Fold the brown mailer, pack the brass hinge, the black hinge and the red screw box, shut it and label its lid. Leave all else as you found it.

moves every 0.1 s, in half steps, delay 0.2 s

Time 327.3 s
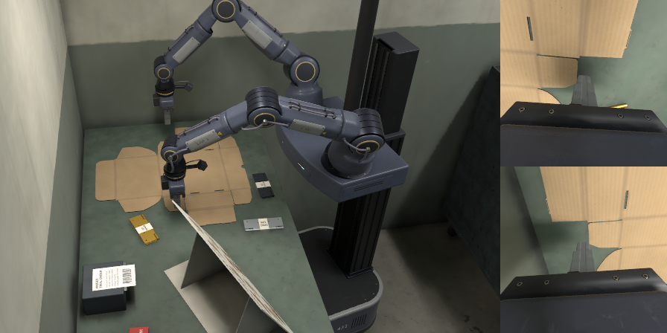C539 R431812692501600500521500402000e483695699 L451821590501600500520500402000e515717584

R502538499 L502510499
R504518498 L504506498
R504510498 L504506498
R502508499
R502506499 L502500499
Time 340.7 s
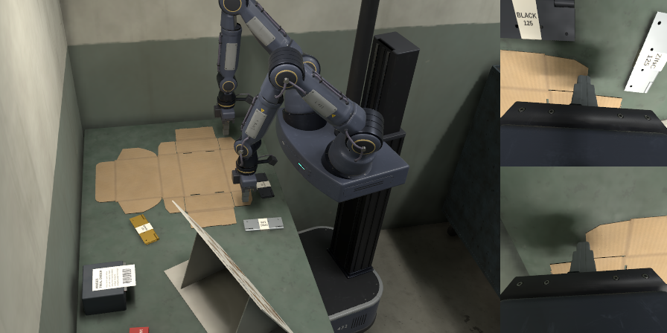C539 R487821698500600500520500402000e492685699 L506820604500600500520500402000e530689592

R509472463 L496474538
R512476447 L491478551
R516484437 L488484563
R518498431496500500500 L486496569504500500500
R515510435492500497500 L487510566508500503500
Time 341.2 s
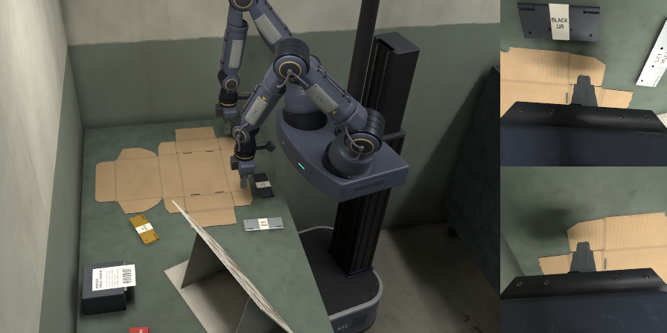C539 R489814688500600500520500402000e499678692 L504814615500600500520500402000e533684597

R512522446489500496500 L492522553511500504500
R510530457486500498500 L494530543512500503500
R508534470486500498500 L498534528514500502500
R505532482486500498500 L499532516515500504500
R503522492 L499522507
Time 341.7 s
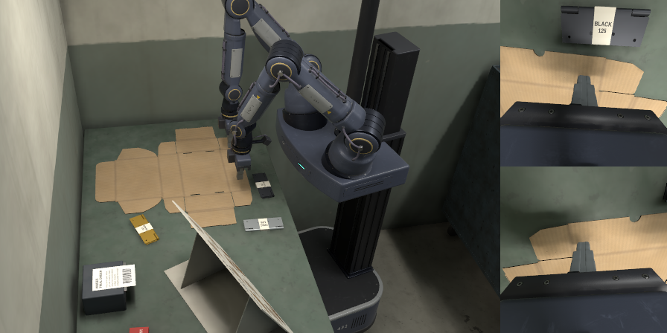C539 R492820672502599490519490402000e492684687 L501820630499600510520510402000e528691602

R503510496 L501512502
R504502498
R504496498 L504496498
R502472499505500502500 L503474501495500498500
R502446499510500502500 L501448502490500498500
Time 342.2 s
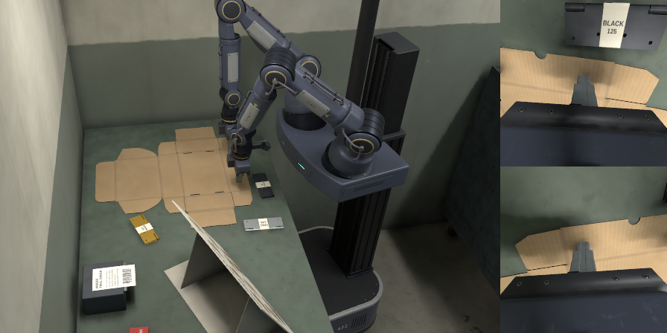C539 R492823671503599486519486403000e489688690 L501823631497599513520514403000e526693601

R503434496512500503500 L501434502488500499500
R504436498512500503500 L504436500488500497500
R503436496512500503500 L503436501488500497500
R503440496512500501500 L501440502490500498500
R502460499 L501462502493500499500e517482498
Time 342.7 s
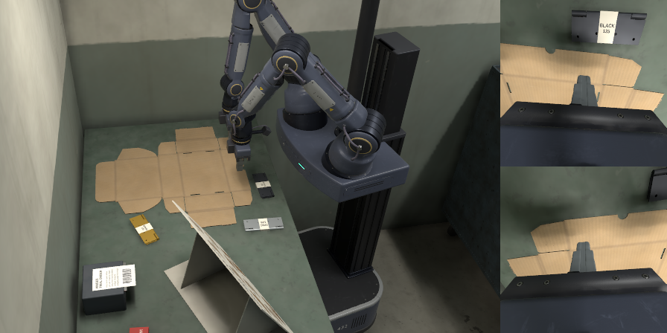C539 R492807671500600497520497402000e508673682 L501807632499600503520503402000e536682605

R500488500503500501500 Le503498496
R500500500 L500500500
hold
R500498500497500499500 L497498495
R478500506485500496500 L473498471
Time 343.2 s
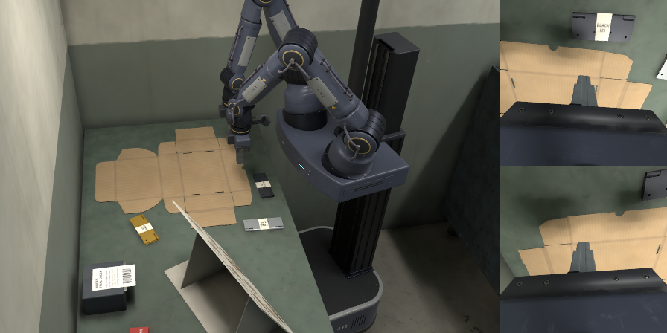C539 R492803671500600500520500402000e514669682 L500802632500600500520500402000e538680605

R456500515472500493500e461518594 L443496445
R440500522465500492500e460526606 L428496433
R431500522462500494500e464534600 L426496429
R421498525464500495500e464540586 L426496429
R408496531469500495500 L426496429
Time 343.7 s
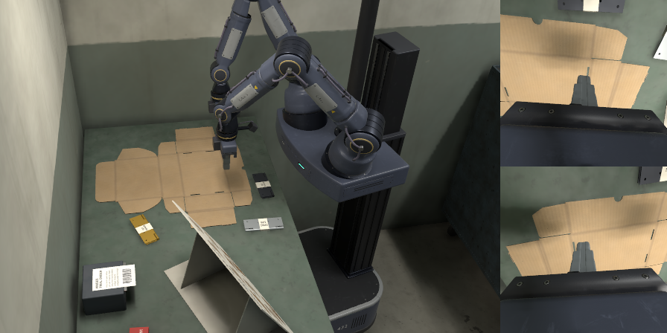C539 R482803674505598479519479404000e507673698 L488802620500600500520500402000e534683598

R402496532481500498500 L427496431
R400496533498500501500 L429496430
R404494531517500503500 L429498430
R408494531530500508500 L429506430
R419500526536500509500 L434528436
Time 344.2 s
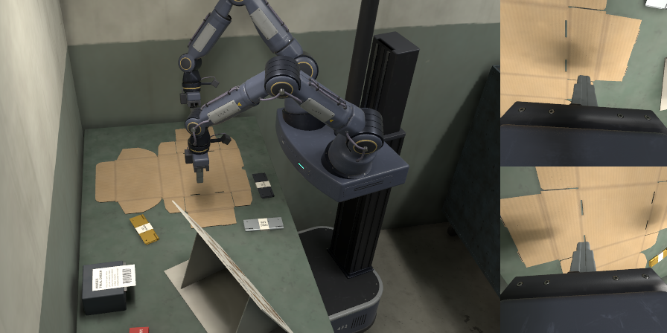C539 R453802683508594466519466408000e495684710 L465801599500600500520500402000e526695585

R433506523537500509500 L444550447
R441522520535500508500 L463576465
R451540514530502508500 L485588483
R466568512520500506500 L497576493
R481588507 L500550500
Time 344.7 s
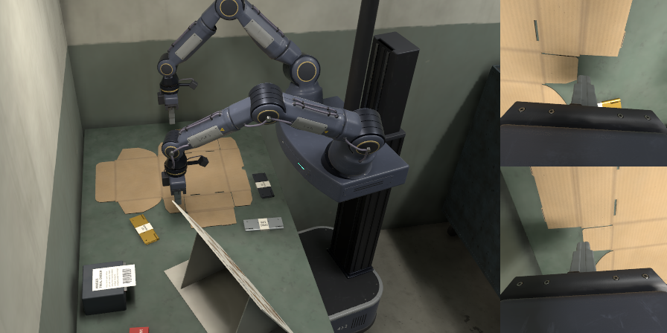C539 R435806689502600494520494402000e489688697 L452815587501600500520500402000e518710581

R494582505 L503530501
R501552502 L503516501
R504530500 L504510498
R502514499 L502510499
R502510499 L502508499
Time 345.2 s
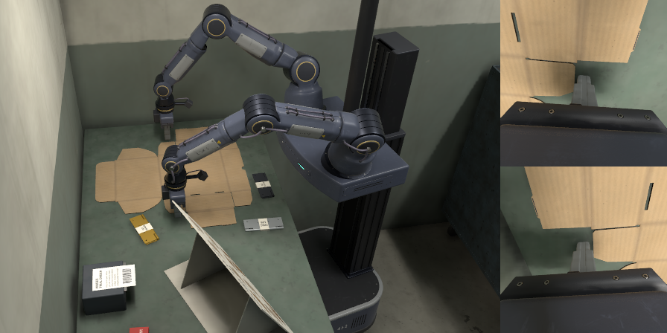C539 R431825690500600500520500402000e478703691 L452826587500600500520500402000e514720582

R502510499
R502510499
hold
hold
R502506495 L500504504
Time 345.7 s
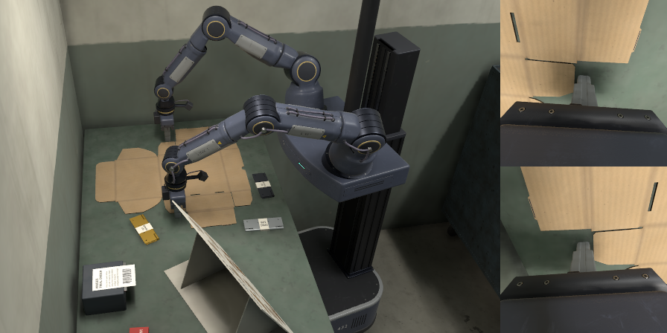C539 R431826690500600500520500402000e478704691 L452826587500600500520500402000e514721582

R503502488500502500500 L498502510
R505500482 L497500517
R506500480 L499500521
R505494487 L500492513
R505484487 L502484513
R506472486 L502472514
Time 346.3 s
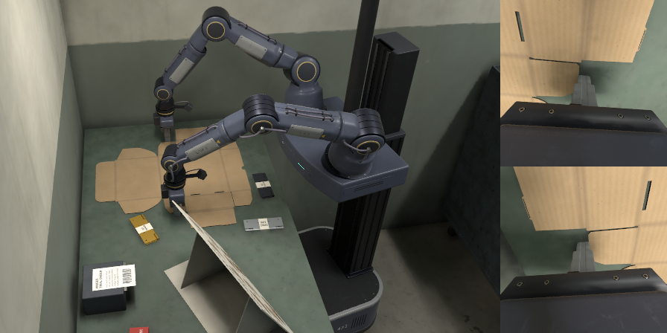C539 R431826689500600501519501402000e478703689 L451826589500600499520499402000e514720583

R507464483 L502464517
R506464480 L499464521
R507468477 L498468523
R507472477 L498472523
R507476477 L498476523
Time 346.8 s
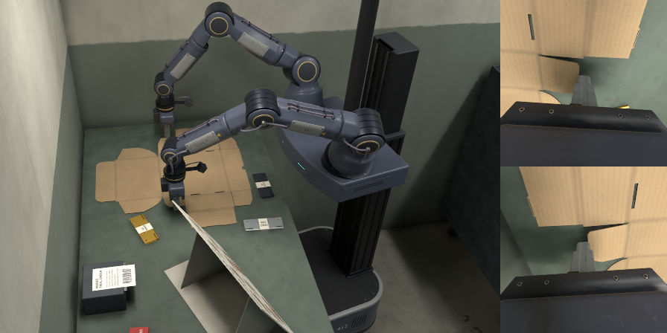C539 R431819687500600502520502402000e481699688 L451819590500600498520498402000e515716584

R504488494 L502486508
R499498512 L504498489
R496512524 L508514474
R498522528 L508524472
R500536518 L508538480
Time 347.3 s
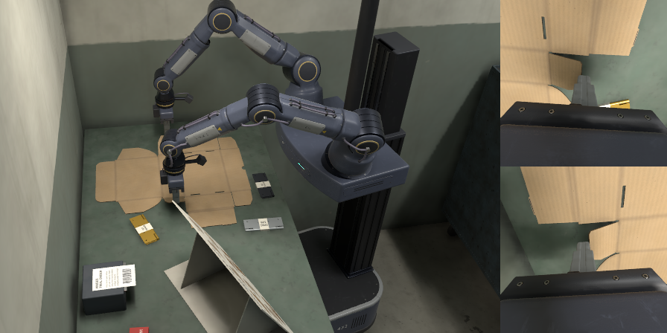C539 R432815686500600501520501402000e483696688 L450815591500600500520499402000e516713585

R503544505 L505544493
R503534496 L502532504
R505516491 L500516509
R506502488 L500502509
R505494487 L500496509
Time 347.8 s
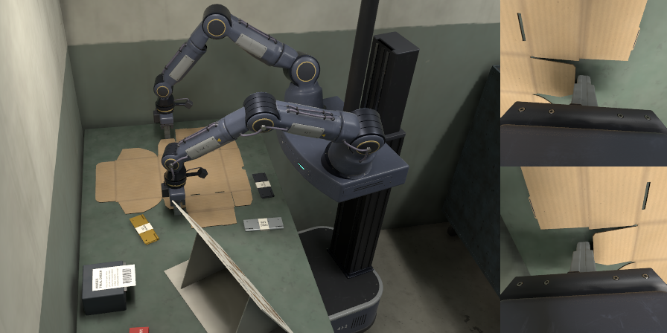C539 R431824689500600500520500402000e478703690 L451824588500600500520500402000e514719583

R504484489 L499486512
R504476485 L499476516
R506472480 L499470521
R507470472 L497470526
R509472464 L495472536
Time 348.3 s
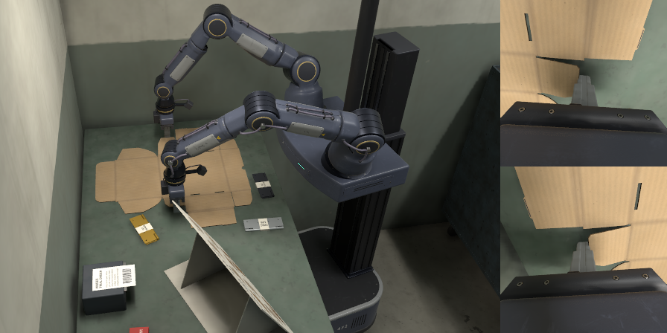C539 R431822687500600501520501402000e479701689 L451822590500600499520499402000e515718584

R511474453 L494474547
R514482438 L490482562
R516492423 L488494577504500500500
R517500430496500500500 L487502570505500502500
R517510430491500500500 L489508570508500503500
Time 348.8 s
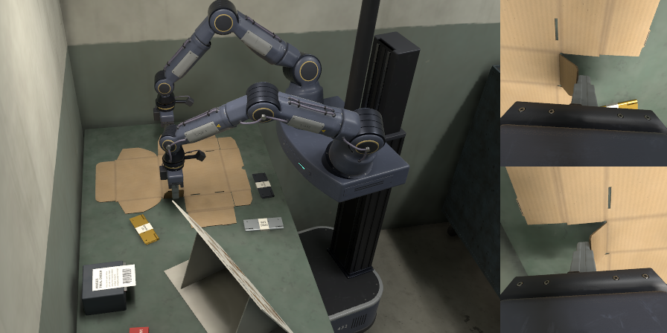C539 R433814677500600501520501402000e483695684 L449814600500600500520500402000e515715590

R515524444488500497500 L492524557511500504500
R510530457488500497500 L495534545514500502500
R508532472486500498500 L498534528514500502500
R506532480486500498500 L499532516512500503500
R505522491 L502524508508500503500
